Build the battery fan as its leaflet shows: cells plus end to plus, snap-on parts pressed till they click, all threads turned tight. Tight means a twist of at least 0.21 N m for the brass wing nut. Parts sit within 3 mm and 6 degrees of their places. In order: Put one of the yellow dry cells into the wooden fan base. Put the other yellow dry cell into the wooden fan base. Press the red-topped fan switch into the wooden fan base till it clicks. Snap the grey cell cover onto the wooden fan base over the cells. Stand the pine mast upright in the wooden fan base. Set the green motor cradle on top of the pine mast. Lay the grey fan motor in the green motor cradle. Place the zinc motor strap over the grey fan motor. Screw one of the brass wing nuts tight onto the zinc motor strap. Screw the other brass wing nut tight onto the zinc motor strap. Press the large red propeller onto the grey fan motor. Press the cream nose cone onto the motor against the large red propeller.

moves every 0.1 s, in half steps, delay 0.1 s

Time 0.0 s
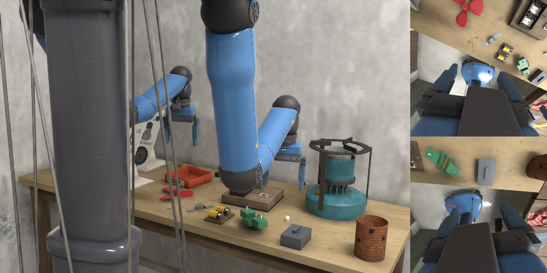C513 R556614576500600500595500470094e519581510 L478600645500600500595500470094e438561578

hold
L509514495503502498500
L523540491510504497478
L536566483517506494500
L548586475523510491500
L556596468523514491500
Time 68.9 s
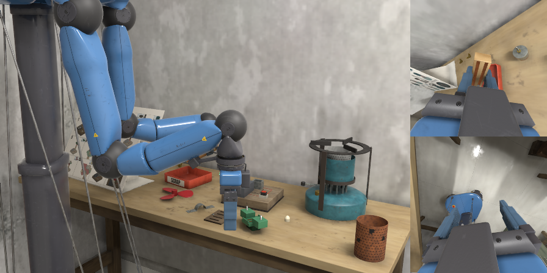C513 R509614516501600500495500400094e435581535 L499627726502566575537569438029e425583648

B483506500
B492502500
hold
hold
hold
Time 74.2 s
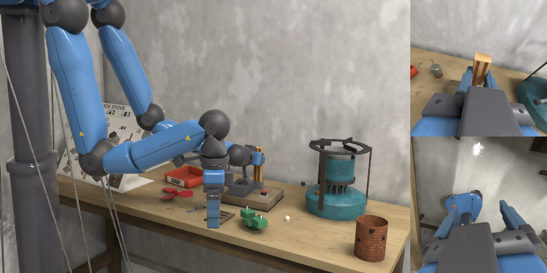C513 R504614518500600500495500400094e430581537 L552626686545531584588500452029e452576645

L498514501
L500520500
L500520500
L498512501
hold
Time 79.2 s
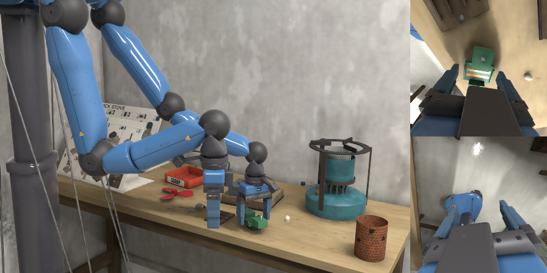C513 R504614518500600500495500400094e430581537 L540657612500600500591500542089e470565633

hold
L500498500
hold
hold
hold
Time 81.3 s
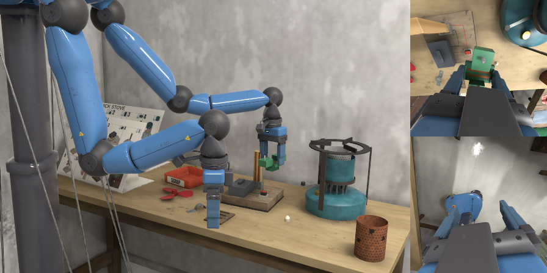C513 R504614518500600500495500400094e430581537 L561616656503600499559498419064e479560652

L517444572502568506500
L513446571498570509500
L505448567498570509500
L496454564498568507500
L476474559498568501500
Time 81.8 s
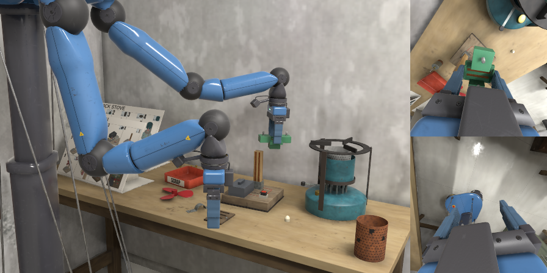C513 R504614518500600500495500400094e430581537 L564602675495600499496499400064e488550662

L453494554498566494500
L444514542500556494500
L447524531501542496500
L467526516501524498500
L489524505
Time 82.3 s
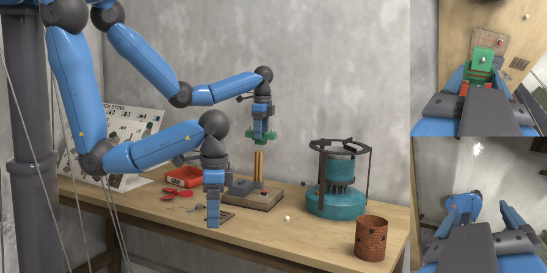C513 R504614518500600500495500400094e430581537 L551605686500600500452499412064e476561665

L500514500
hold
hold
hold
hold
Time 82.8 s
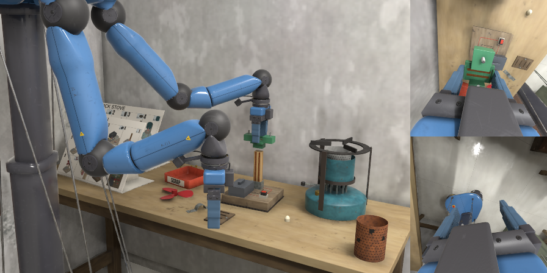C513 R504614518500600500495500400094e430581537 L552607686500600500452500412064e476561665

hold
hold
hold
L501506498
L499512496502500501500
L497514497
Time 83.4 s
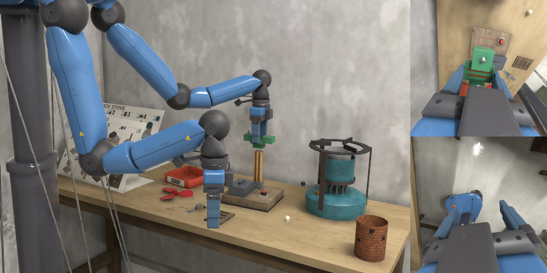C513 R504614518500600500495500400094e430581537 L552608685499600500452500412064e476561664

L498514499
L500512500
L501512502
L500512500
L500512500
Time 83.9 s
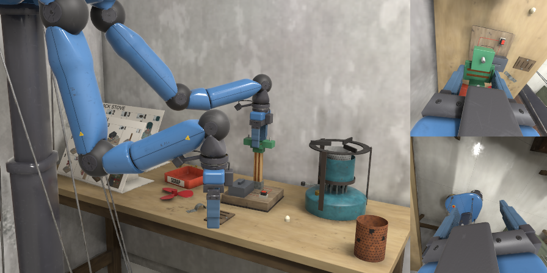C513 R504614518500600500495500400094e430581537 L551612685499600501452500412064e475562664

L500510500
L498510501
L498512501
L500512500
hold
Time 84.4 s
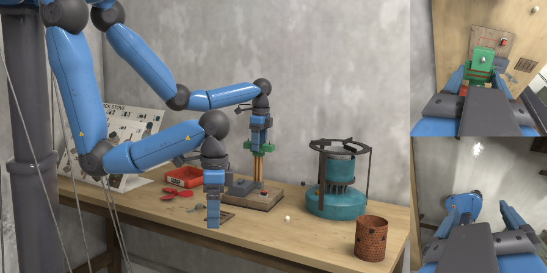C513 R504614518500600500495500400094e430581537 L551616685499600501452500412064e475562664

hold
hold
L498502501
L498500501500500500513
hold
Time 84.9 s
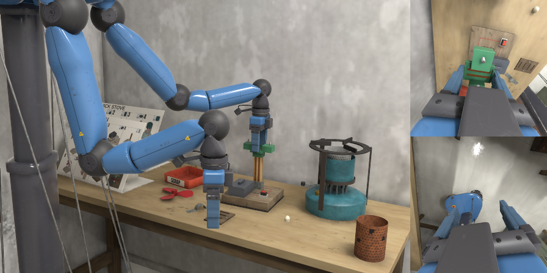C513 R504614518500600500495500400094e430581537 L551616685499600501452500412064e475562664

L500500500
hold
hold
hold
hold
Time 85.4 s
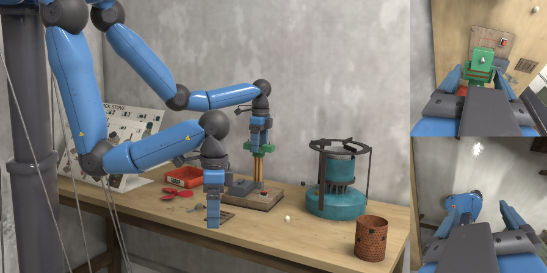C513 R504614518500600500495500400094e430581537 L551616685499600501452500412077e475562664

hold
L500472500
L498446501501498498486
L483446499504494484500
L464456498508492471500
L444462500510484464500
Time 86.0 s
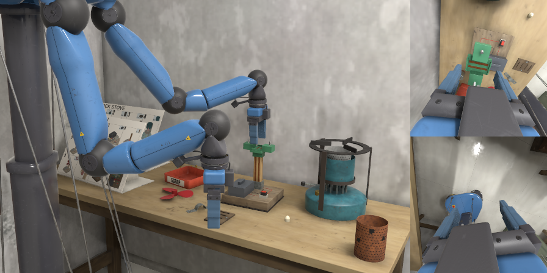C513 R504614518500600500495500400094e430581537 L548605685511599504456509411065e467568662

L423468502507474460500
L411482510504464463500
L415510523498450471500
L421538536493440475500
L425552541490436480500
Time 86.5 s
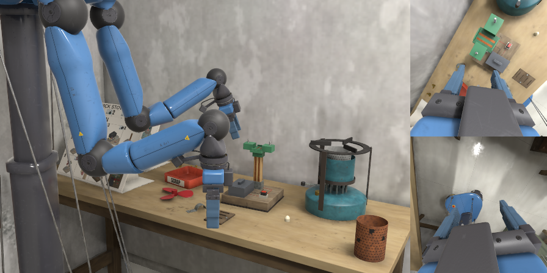C513 R504614518500600500495500400094e430581537 L526604690537591517500518402063e435581655

L428556545487436483500
L434564551485436486500
L449570559486438489500
L483578568486446496500
L515580571486458502500
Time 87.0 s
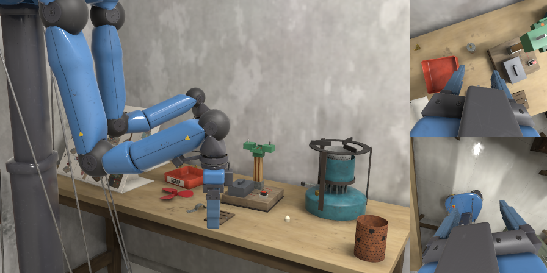C513 R504614518500600500495500400094e430581537 L512623705535590526556503417063e423583651

L537570560488474508500
L542552544490486509500
L531532528493492506500
L515516514497498505500
hold
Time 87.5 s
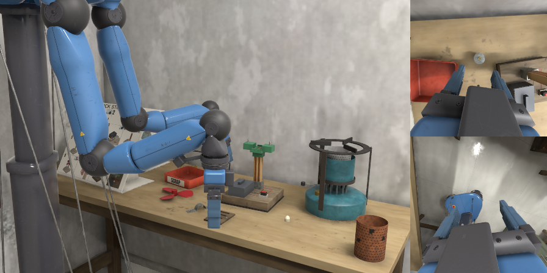C513 R504614518500600500495500400094e430581537 L520636717525594523568500426063e437580660

L499498498500500500500
hold
hold
hold
hold
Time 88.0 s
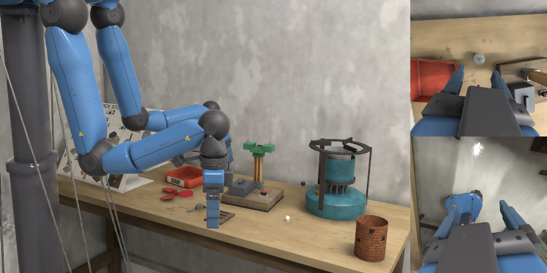C513 R504614518500600500495500400094e430581537 L520636717525594523568500426063e437580661

L506518505
L509538510
L512546513
L514548512
L514544511
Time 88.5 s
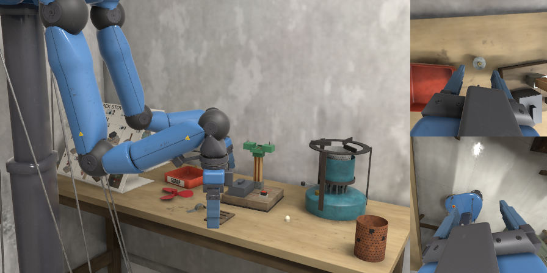C513 R504614518500600500495500400094e430581537 L523646719525594523568500426063e441579663

L511538509
L508526506
L503514503
hold
hold
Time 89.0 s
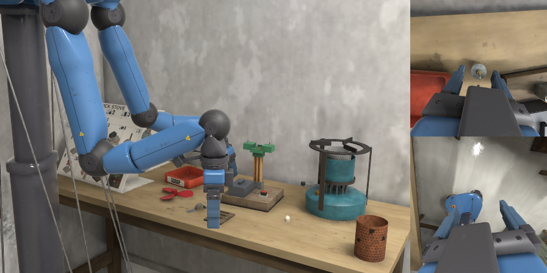C513 R504614518500600500495500400094e430581537 L525652721525594523568500426063e445578665

L500498500500500500464
hold
hold
hold
L500500500
hold
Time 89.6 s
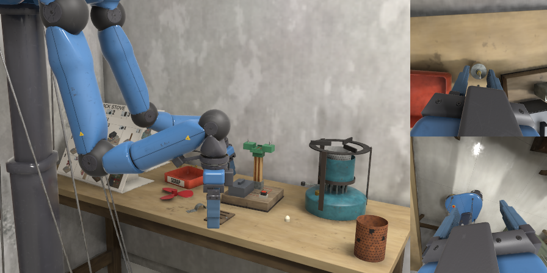C513 R504614518500600500495500400094e430581537 L525652721525594523568500426036e445577665

hold
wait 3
L500472500502502499500
L498446501504506501500
L493440498514520506500
L488444493528536510500
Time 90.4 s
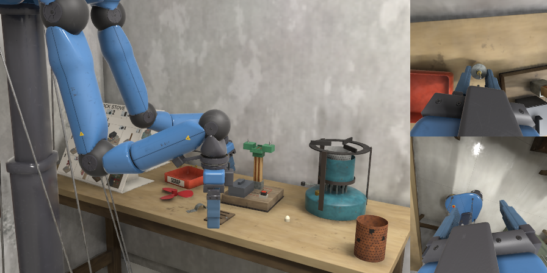C513 R504614518500600500495500400094e430581537 L525645721525593525564503424035e442579663

L486446489535546512500
L484448488539550518500
L483448486542550521500
L485446484542550521500
L487444483540550523500
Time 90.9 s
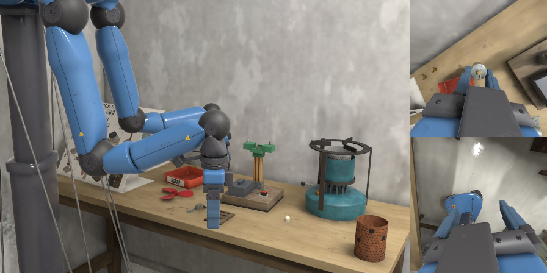C513 R504614518500600500495500400094e430581537 L520630717527585546521541411035e431582655

L488440481541548525500
L489438478542546527500
L493436475542546529500
L494434473542546529500
L495432470544544529500
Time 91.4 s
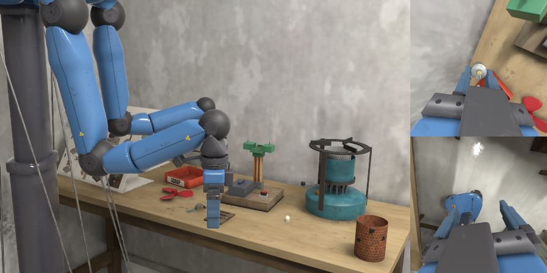C513 R504614518500600500495500400094e430581537 L517613711532570563469571437035e422583650

L497430468545542531500
L499428463545542531500
L502426458547540530500
L508426456547538532500
L519436453548536534500
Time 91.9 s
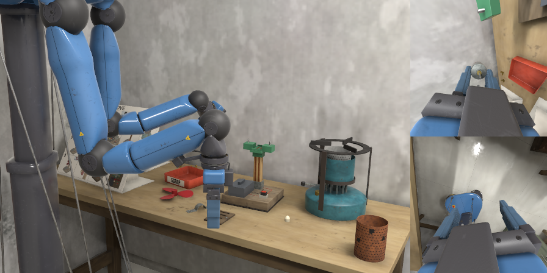C513 R504614518500600500495500400094e430581537 L517593700542551575431572490035e415583649

L536452447546534536500
L562480448544532541500
L582510453541526546500
L594534459537520547500
L598548464533516547500
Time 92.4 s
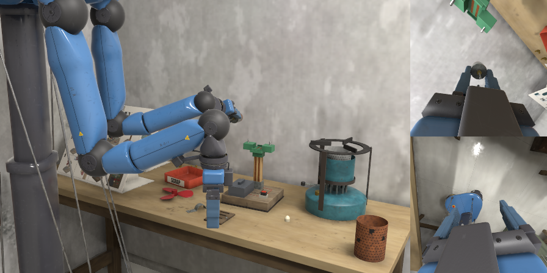C513 R504614518500600500495500400094e430581537 L533587687548536580413533537035e430582648

L579552472525512541500
L557548481518510532500
L528536489509506516500
L505526496
L496514501500500500500
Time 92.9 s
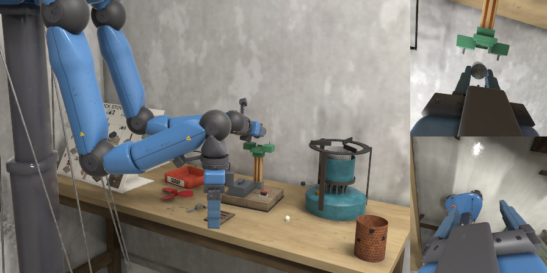C513 R504614518500600500495500400094e430581537 L549599681545534583412500548035e444579645

hold
hold
hold
hold
hold
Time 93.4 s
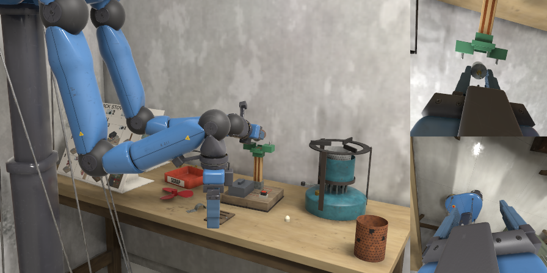C513 R504614518500600500495500400094e430581537 L549601681545535583412500548035e444579645

hold
L500504500499500498500
L500512500498500499500
L500514500
L500512500
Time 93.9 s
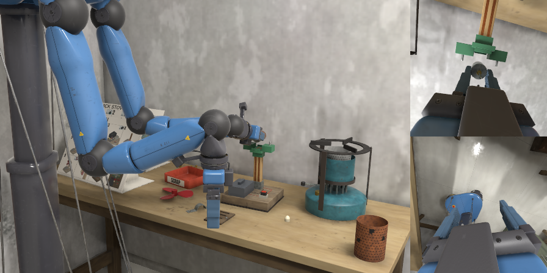C513 R504614518500600500495500400094e430581537 L549603681545535582412501548035e444579645

L500514500
L498514501
L498514501
L498514501
L500512500
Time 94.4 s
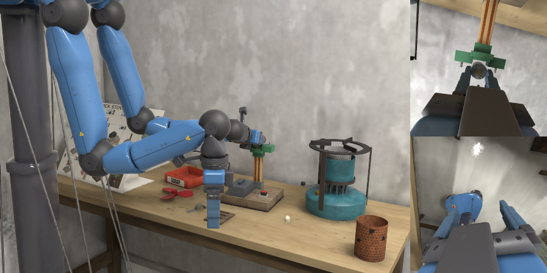C513 R504614518500600500495500400094e430581537 L549607681545535582412501548035e444579645

L499512498
L499508498
hold
hold
hold
L500498500500500500513
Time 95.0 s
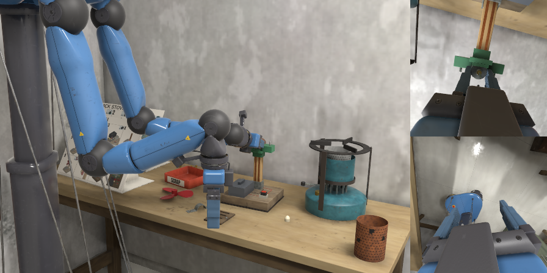C513 R504614518500600500495500400094e430581537 L549609681545535582412501548035e444579645

hold
hold
hold
hold
hold
hold
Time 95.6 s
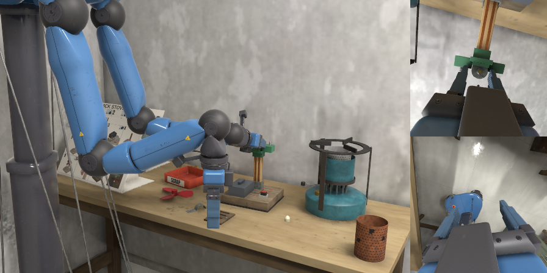C513 R504614518500600500495500400094e430581537 L549609681545535582412501548048e444579645

hold
L487490479
L474480456
L467476445
L459474447497500497514
L438474475484496490500
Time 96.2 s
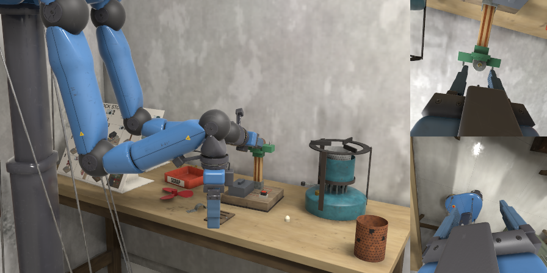C513 R504614518500600500495500400094e430581537 L543605672545535582412501548048e438580644

L416484506471492481500
L405520518456488484500
L403560517443484492500
L411586504439480497500
L419598489437478504500
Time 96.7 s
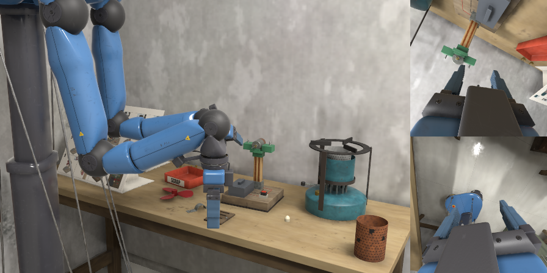C513 R504614518500600500495500400094e430581537 L520611672542560568409527532062e416583650

L424596477437474506500
L426584468440470508500
L426572462440470508500
L429560457440468508500
L440552453442464509500
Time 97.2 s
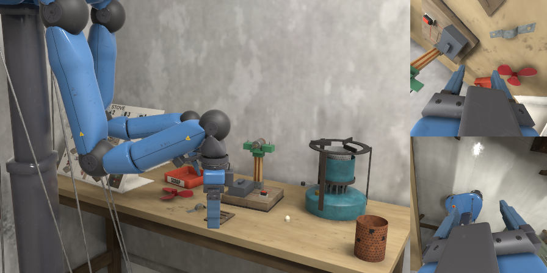C513 R504614518500600500495500400094e430581537 L499635664524592530405529489062e403581649

L457550454445464510500
L487556462452468514500
L515560473463474515500
L522548483475484514500
L516528491486492508500
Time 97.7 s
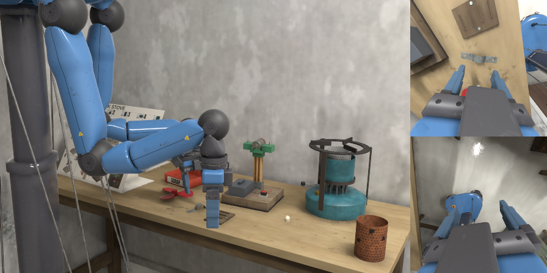C513 R504614518500600500495500400094e430581537 L493650654509599492412505453062e411582648

L508510498
L500502500
L498498499500500500500
hold
hold
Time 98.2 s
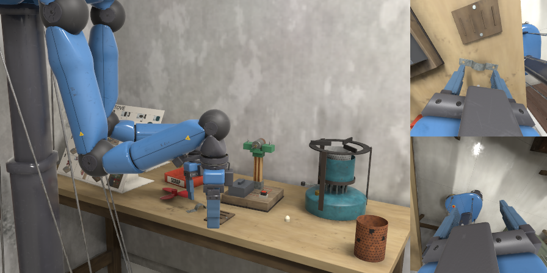C513 R504614518500600500495500400094e430581537 L495653653507599488413500450062e413582648

hold
hold
hold
L500518500
L501536498
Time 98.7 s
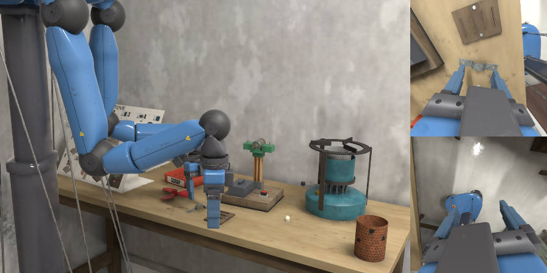C513 R504614518500600500495500400094e430581537 L495653653507599488413500451062e413583648

L503540495
L503534497
L501524498
L499514498500502500500
L500506500
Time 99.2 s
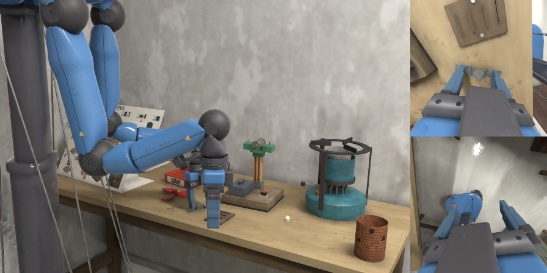C513 R504614518500600500495500400094e430581537 L496662652507599488413500451062e415583649

hold
hold
L500500500500500500468
hold
hold
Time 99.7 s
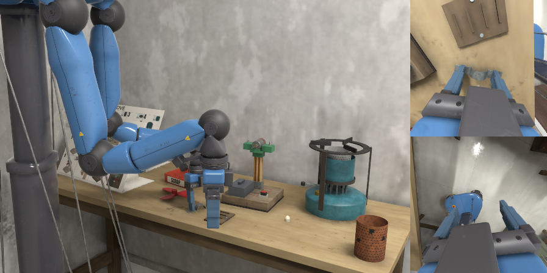C513 R504614518500600500495500400094e430581537 L496663652507599488413500451055e416583649

hold
hold
hold
hold
hold
L501476502500498500500
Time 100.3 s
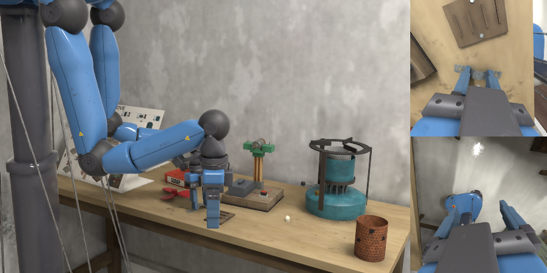C513 R504614518500600500495500400094e430581537 L496662652507599488413500451038e415583649

L505446503500492500500
L518428511501476498500
L529424521503456497500
L540420528503442495500
L547418532500434492500
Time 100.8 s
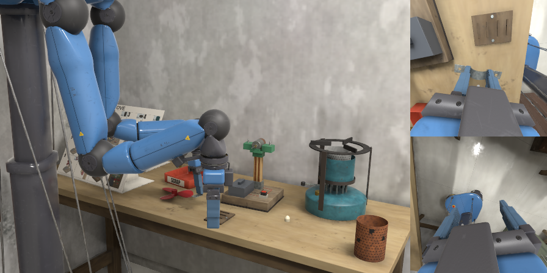C513 R504614518500600500495500400094e430581537 L502643657513599493432504427038e415583649

L548416536499430490500
L546416536499430490500
L546416534497432489500
L546416534494432487500
L543416533492432488500
